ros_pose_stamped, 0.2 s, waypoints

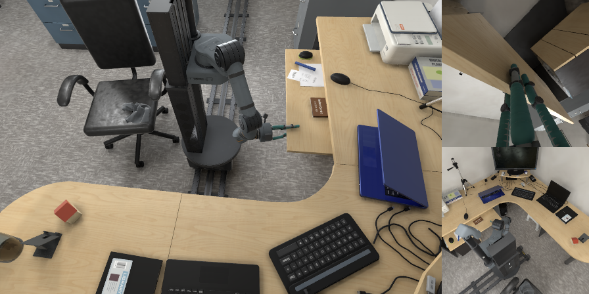R 516 -150 625, 98 21 0, 0 -1 -100, 29. Base. Camera 275 -983 1738, -11 52 -85, 99 12 -6
pose: {position: {x: 0.5160, y: -0.1498, z: 0.6253}, orientation: {x: -0.553, y: 0.440, z: -0.447, w: 0.548}}
gripper: {position: 0.0285}
base: {forward: 0.0000, left: 0.0000, turn_left: 0.000}

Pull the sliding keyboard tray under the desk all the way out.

pose: {position: {x: 0.4785, y: -0.1450, z: 0.6253}, orientation: {x: -0.558, y: 0.436, z: -0.446, w: 0.547}}
gripper: {position: 0.0000}
base: {forward: 0.0000, left: 0.0001, turn_left: 0.000}
